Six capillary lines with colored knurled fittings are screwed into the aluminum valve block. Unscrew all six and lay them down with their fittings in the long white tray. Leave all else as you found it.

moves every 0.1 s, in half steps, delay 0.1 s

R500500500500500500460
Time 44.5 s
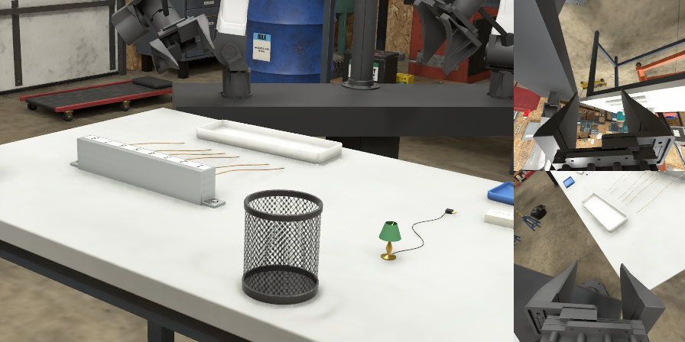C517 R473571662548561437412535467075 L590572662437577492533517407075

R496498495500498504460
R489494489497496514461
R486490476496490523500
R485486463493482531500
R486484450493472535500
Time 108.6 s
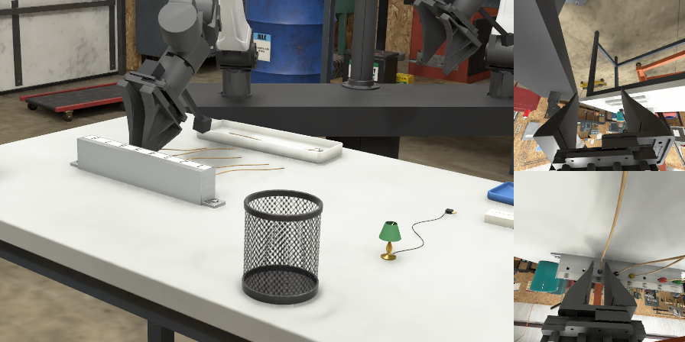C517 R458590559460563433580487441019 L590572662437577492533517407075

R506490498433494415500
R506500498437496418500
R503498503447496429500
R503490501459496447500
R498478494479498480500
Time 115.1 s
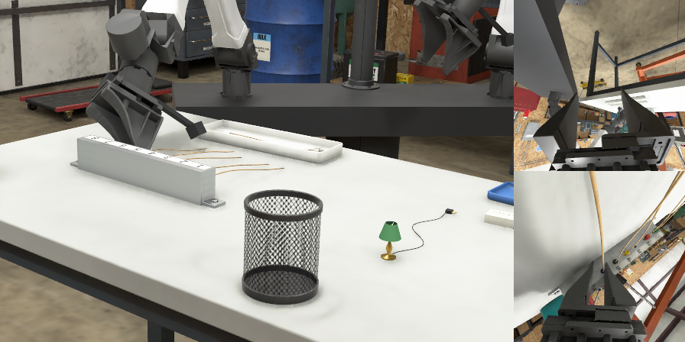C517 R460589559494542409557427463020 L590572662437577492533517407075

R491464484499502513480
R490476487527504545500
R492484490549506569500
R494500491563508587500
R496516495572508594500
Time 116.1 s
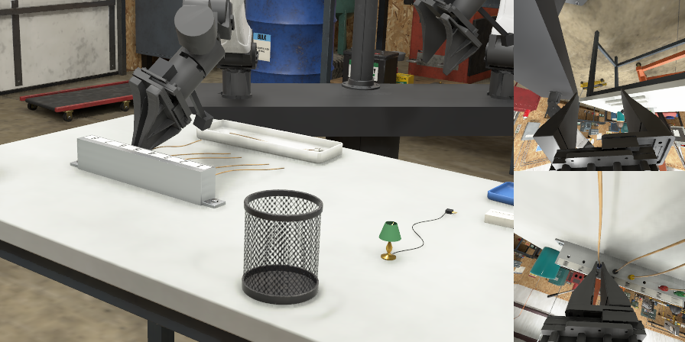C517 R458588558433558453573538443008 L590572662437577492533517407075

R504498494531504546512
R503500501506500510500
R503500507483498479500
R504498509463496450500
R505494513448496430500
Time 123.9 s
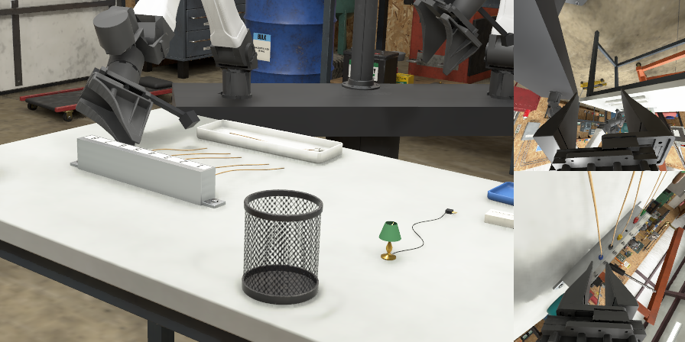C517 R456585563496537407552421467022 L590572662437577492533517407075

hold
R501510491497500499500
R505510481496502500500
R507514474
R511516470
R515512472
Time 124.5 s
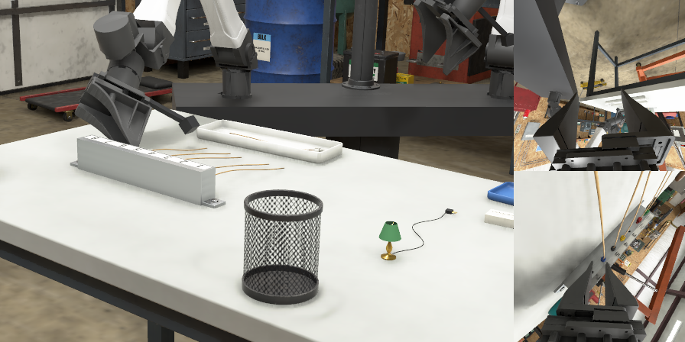C517 R457587560495536407551421466022 L590572662437577492533517407075

R513508478496498502500
hold
hold
hold
R501502493498500501477
hold
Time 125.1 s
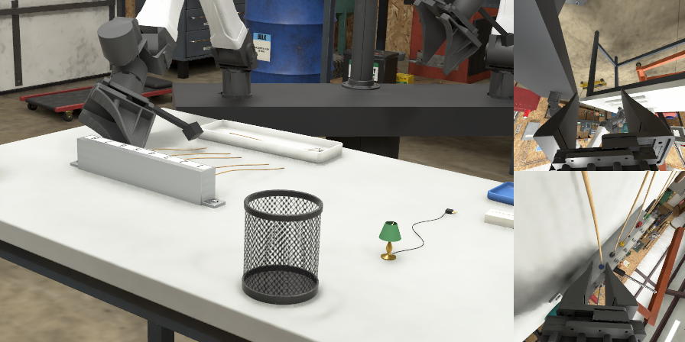C517 R459588558496535407552421468022 L590572662437577492533517407075

hold
hold
hold
hold
R499494492516504524500
R498484490534506551500
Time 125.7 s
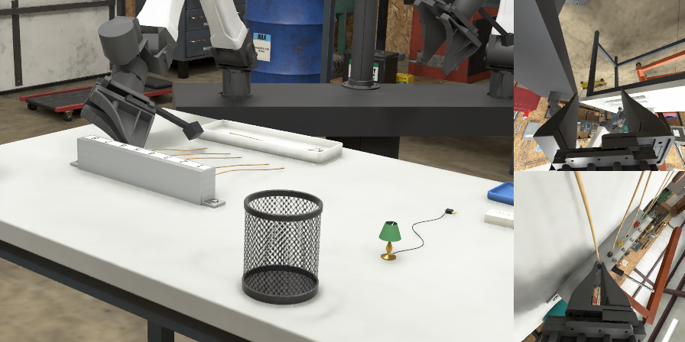C517 R459587558495536407554422468007 L590572662437577492533517407075

R500500494558506578500
R499518498572506592500
R501520502577506600500
R502518504581508603500
R503512503579508604500
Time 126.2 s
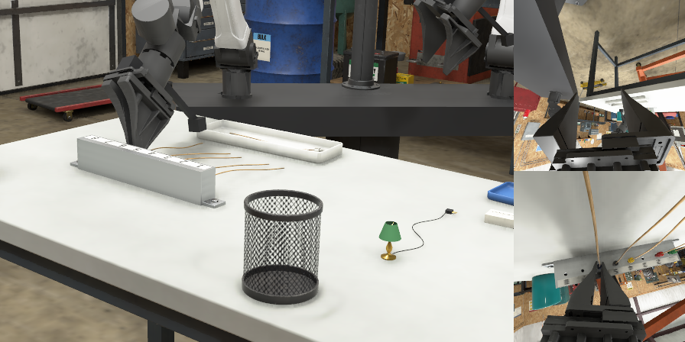C517 R459589557459561432581490442007 L590572662437577492533517407075

R505504502575506599500
R505498502565506586500
R506494500550504566500
R508504503534502542500
R507512508520502522500
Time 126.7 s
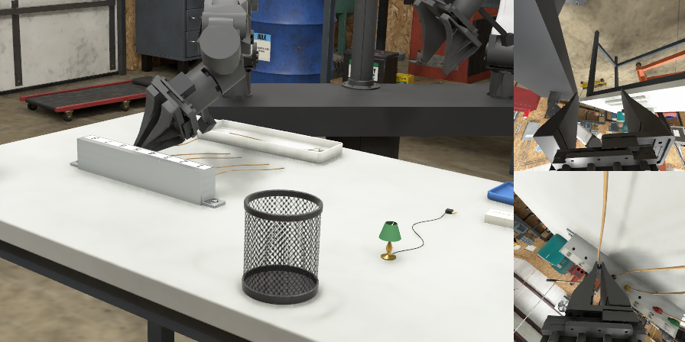C517 R458589558424550460564557449007 L590572662437577492533517407075

R507514506510500509500
hold
hold
hold
hold
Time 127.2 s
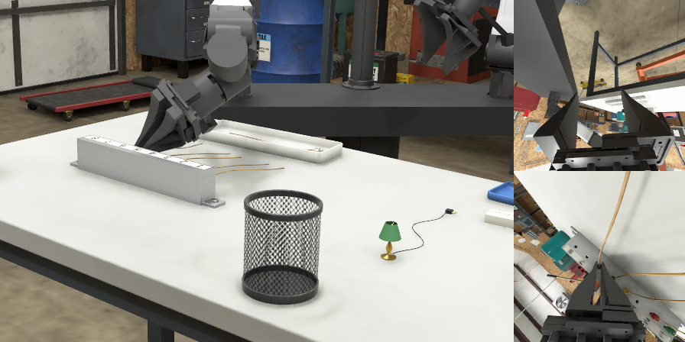C517 R458589558422549461563559450007 L590572662437577492533517407075

R507512506
R506508504505500502512
R503498503493502488500
R500488500477502470500
R503490503459498447500
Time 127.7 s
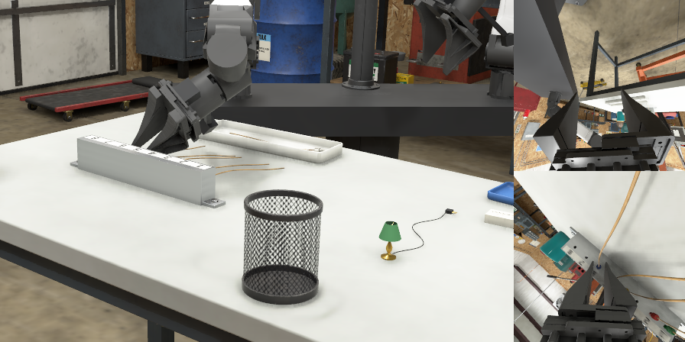C517 R458590558425552459566553447019 L590572662437577492533517407075

R502490510445496429500
R502490510437494420500
R502484504431496416500
R504480498431494416500
R506480498431494416500
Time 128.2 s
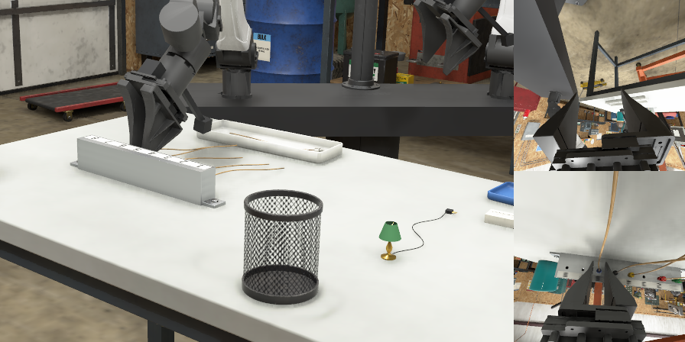C517 R458590559460562433580487441019 L590572662437577492533517407075

R506494500433494415500
R506506504438494417500
R503502507447496429500
R500494504459496447500
R494480496480500482500
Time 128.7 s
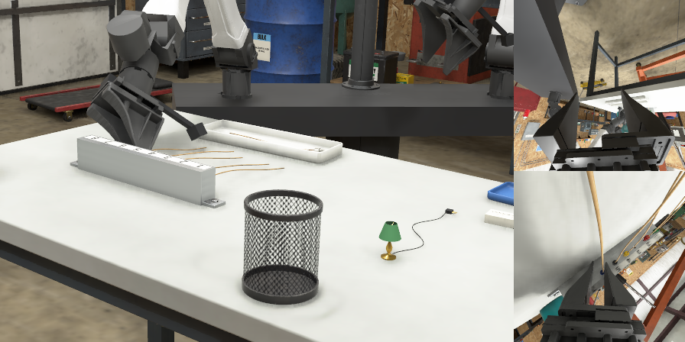C517 R460589559494541409557427463019 L590572662437577492533517407075

R495474489505502517480
R493500492539506553500
R495514493565508581500
R494518500582510603500
R494514502585510610500
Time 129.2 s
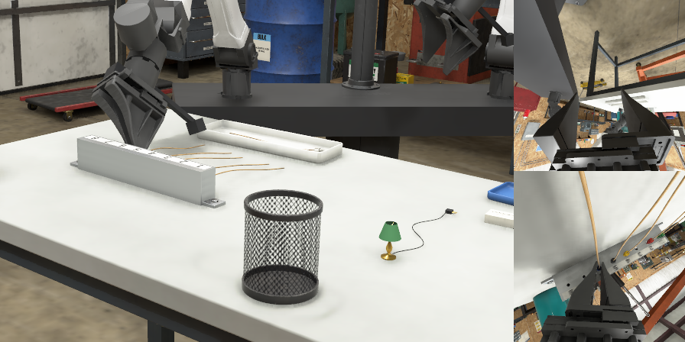C517 R459589558473558423576463447007 L590572662437577492533517407075

R496508500584508613500
R497498497580508608500
R497488493565508592500
R499484492549506573500
R505498496531502546500
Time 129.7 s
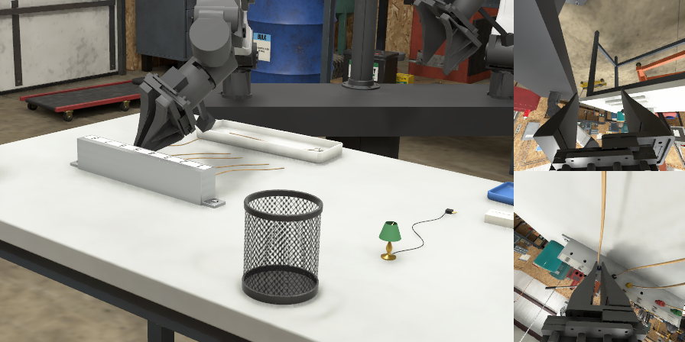C517 R458588558427554458568551447007 L590572662437577492533517407075

R505514502518502523500
R506514500507500508500
R503508497
hold
hold
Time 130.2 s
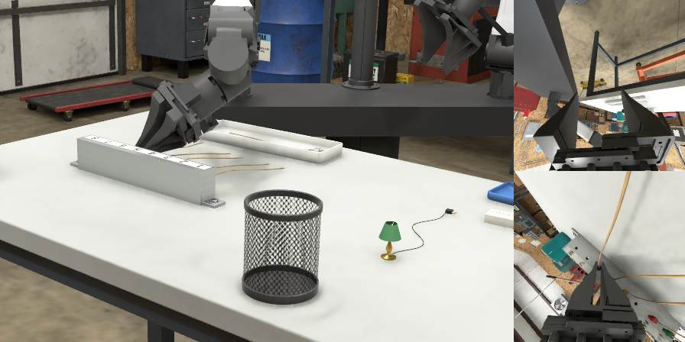C517 R458590559422550463563561451007 L590572662437577492533517407075

R501508497
hold
hold
hold
hold
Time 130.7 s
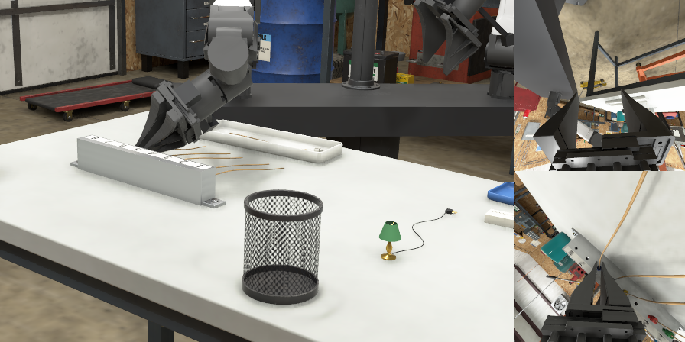C517 R458590559422550463563561451007 L590572662437577492533517407075

hold
hold
hold
R501500502488500487512
R502492504473500470500
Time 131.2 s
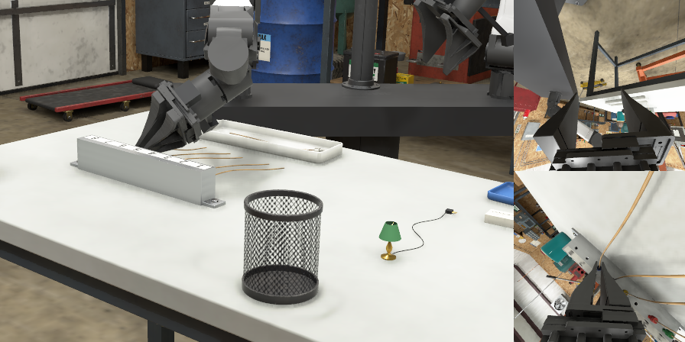C517 R458590559422550462563560450016 L590572662437577492533517407075

R506494509457498446500
R504486509443496428500
R502484506435496419500
R502480499431496416500
R503480497429496416500
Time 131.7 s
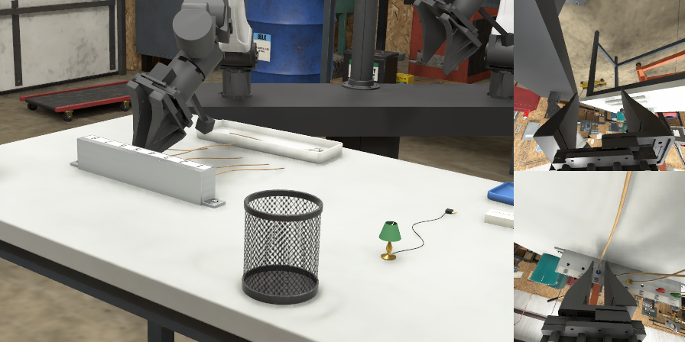C517 R459591560452564440580503440019 L590572662437577492533517407075

R505482496431494416500
R504496500433494415500
R503502501437496418500
R501496502445496429500
R503494501459496447500
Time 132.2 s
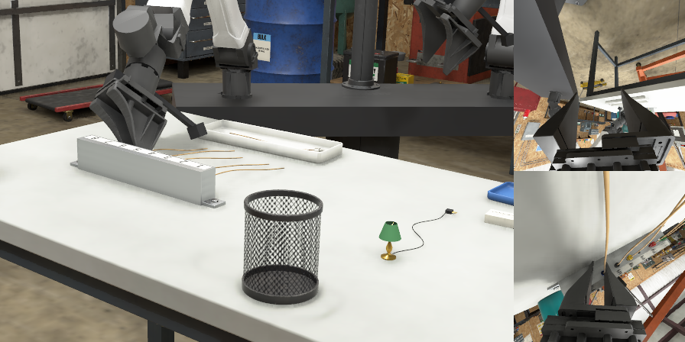C517 R460591560490546412562433458019 L590572662437577492533517407075

R498480494479500480500
R495468489499502513480
R491474489525506546500
R490486491548508571500
R490502496565510586500
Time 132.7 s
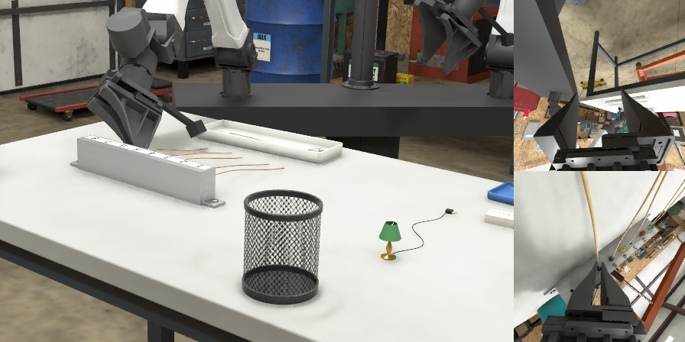C517 R460588558486549414568441456008 L590572662437577492533517407075

R491514499572508594500
R491516499573508596500
R493512499572508594500
R493504494568508593500
R494496491562508589500
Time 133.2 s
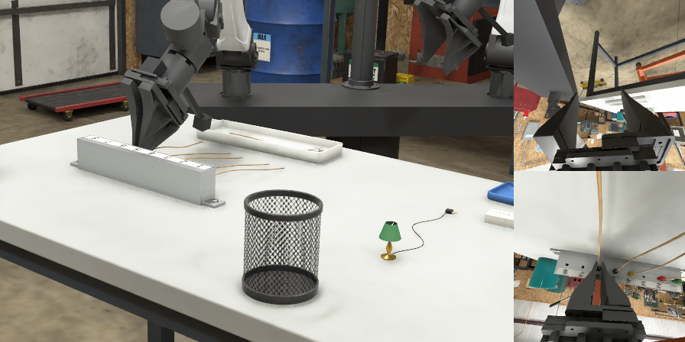C517 R459590559442562447578523442008 L590572662437577492533517407075

R498492490546506572500
R500492489527504545512
R501492493501502508500
R500490496478500479500
R503494501459498452500
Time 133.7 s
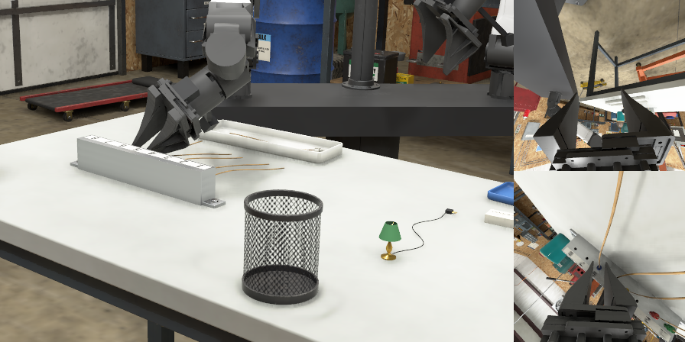C517 R458590558425553460566553447020 L590572662437577492533517407075

R504494509446496431500
R502488506435496420500
R499480498430496418500
R503478497429494416500
R505480496432494417500
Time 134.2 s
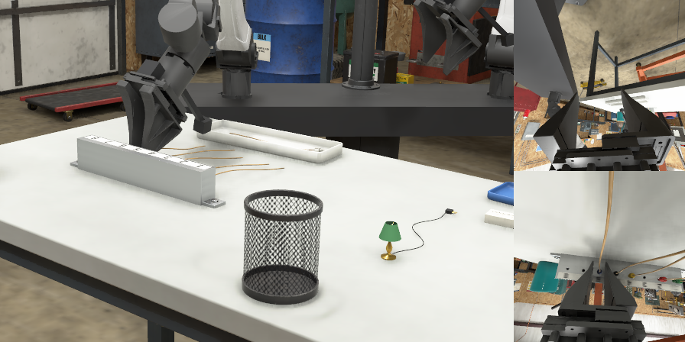C517 R458590559460562432580487441020 L590572662437577492533517407075

R506494498436494416500
R504504498438494417500
R501500502445496427500
R499496503457498446500
R497484499482500482500
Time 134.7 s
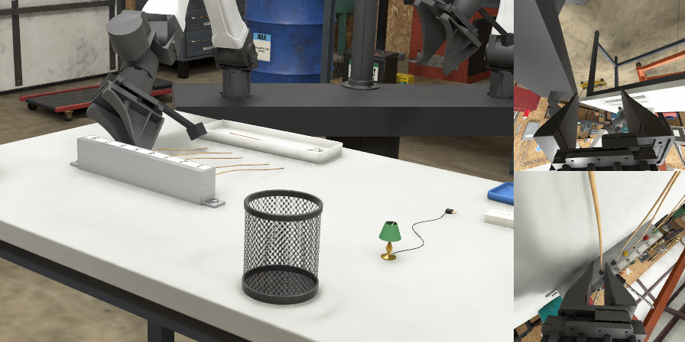C517 R460589558494540409557427464020 L590572662437577492533517407075

R497478497507502517480
R495502498539506553500
R493518499566508583500
R494520500582510603500
R494516502588510611500
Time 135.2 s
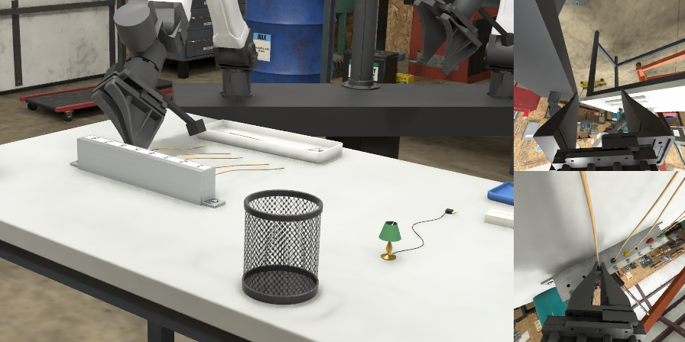C517 R459589558474557422576463447008 L590572662437577492533517407075

R496508500587510614500
R495498498581508610500
R497486493565508592500
R501484491549506573500
R505496496531504546500
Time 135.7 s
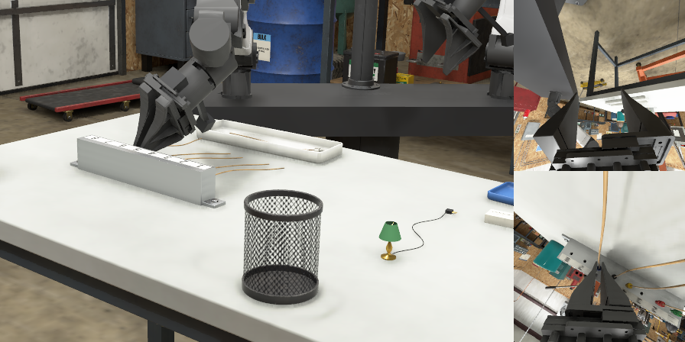C517 R458589558426554458567551447008 L590572662437577492533517407075

R503512503518502523500
R503514503507500508500
hold
hold
hold
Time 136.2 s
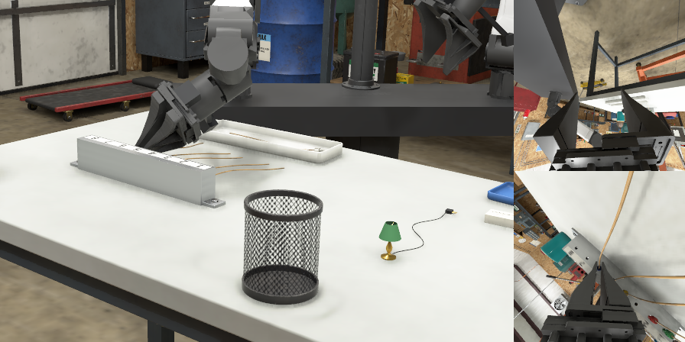C517 R458590559422550462563561451008 L590572662437577492533517407075

hold
R500506500
hold
hold
hold
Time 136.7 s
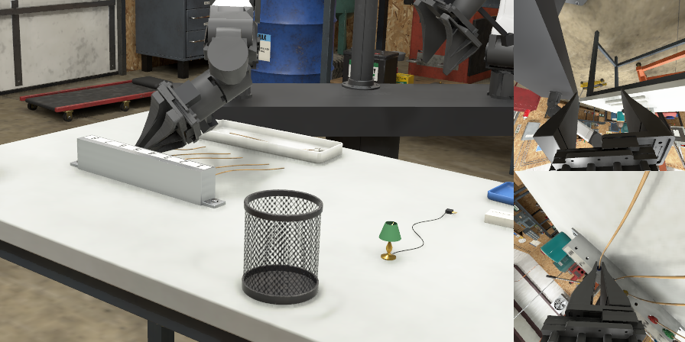C517 R458590559422550462563561451008 L590572662437577492533517407075

hold
hold
R499498503488500487512
R500490504473500470500
R506490509457498446500
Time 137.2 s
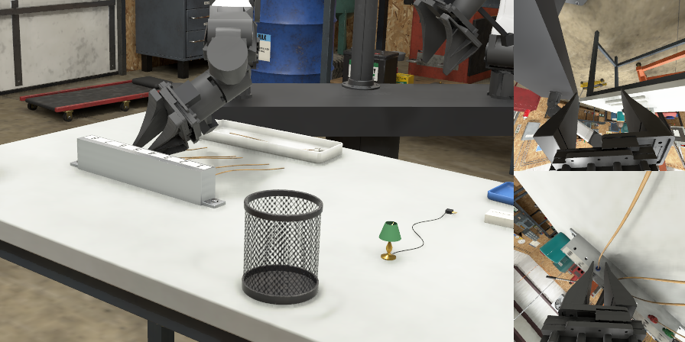C517 R458591559425553460566555449020 L590572662437577492533517407075

R504486509443498428500
R501482502433496419500
R501480497429496416500
R504478494429496414500
R505482496431494416500
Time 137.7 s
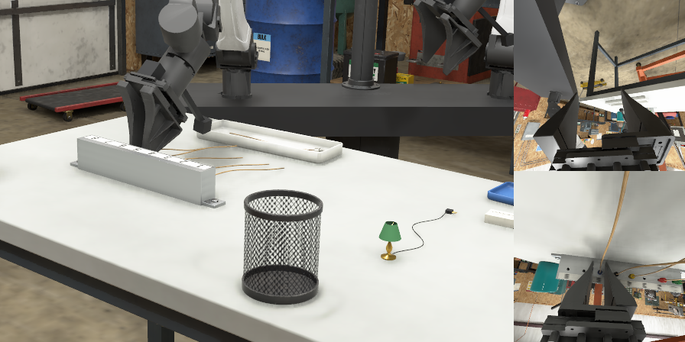C517 R458590559461562433580487441020 L590572662437577492533517407075

R506492498434494417500
R502500499437494420500
R501496502445496429500
R501492502459498446500
R496478495480500482500
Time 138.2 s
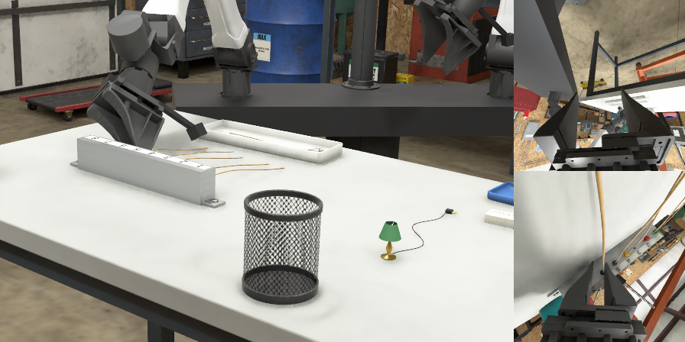C517 R460590559494541409557427463020 L590572662437577492533517407075

R492470490505504517480
R489496494537506554500
R494512496563508582500
R492518501580508601500
R493514503586510612500
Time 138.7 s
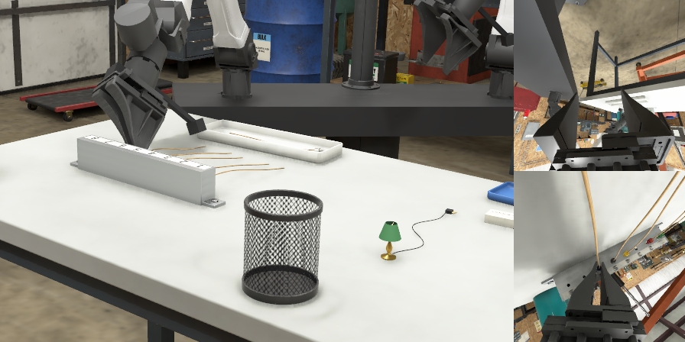C517 R459589558474557422576463447007 L590572662437577492533517407075

R494506500586510612500
R495496498581508610500
R498488494566508594500
R501484491550506575500
R505498496531504546500
